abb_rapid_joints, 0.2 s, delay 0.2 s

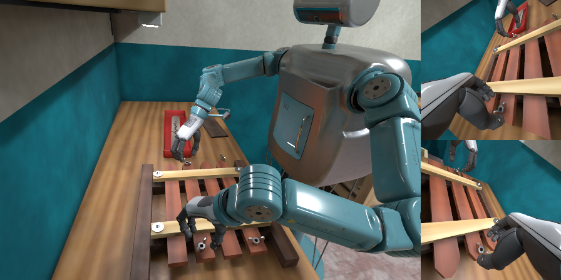R joints 78 25 -83 105 44 -67 50, 504 -8 94, 0 0 -100, 84 55 0, 44, tips 15 17 124, 21 76 125, 4 76 126. L joints 38 51 -21 95 76 -74 -30, 520 324 93, 0 0 -100, -68 73 0, 44, tips 15 -17 124, 21 -76 126, 4 -76 125. Torso joints 283. Base. Camera 614 654 520, -24 -85 -47, -97 23 8
T_ROB_R: MoveAbsJ [78.2,25.4,-83.4,104.8,44.3,-66.8,49.8], vmax, fine, tool0;
T_ROB_R: g_MoveTo 43.8;
T_ROB_R: Set_thumb [15.3,17.0,124.3];
T_ROB_R: Set_index [21.4,75.8,125.4];
T_ROB_R: Set_middle [3.8,75.8,125.6];
T_ROB_L: MoveAbsJ [38.5,51.4,-20.6,95.0,75.7,-73.8,-29.8], vmax, fine, tool0;
T_ROB_L: g_MoveTo 44.1;
T_ROB_L: Set_thumb [14.6,-17.0,124.3];
T_ROB_L: Set_index [21.4,-76.0,125.5];
T_ROB_L: Set_middle [4.4,-76.1,125.4];
Set_torso [283.3];
Set_base [0.0,0.0,0.0];

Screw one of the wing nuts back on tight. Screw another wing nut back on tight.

T_ROB_R: MoveAbsJ [77.5,25.8,-83.6,104.4,43.4,-66.5,50.2], vmax, fine, tool0;
T_ROB_R: g_MoveTo 44.2;
T_ROB_R: Set_thumb [15.5,17.1,124.3];
T_ROB_R: Set_index [21.5,75.7,125.4];
T_ROB_R: Set_middle [3.8,76.5,125.5];
T_ROB_L: MoveAbsJ [38.1,51.2,-20.6,93.8,75.6,-73.0,-30.8], vmax, fine, tool0;
T_ROB_L: g_MoveTo 44.0;
T_ROB_L: Set_thumb [14.6,-17.1,124.3];
T_ROB_L: Set_middle [4.4,-76.0,125.4];
Set_base [0.2,0.0,0.0];
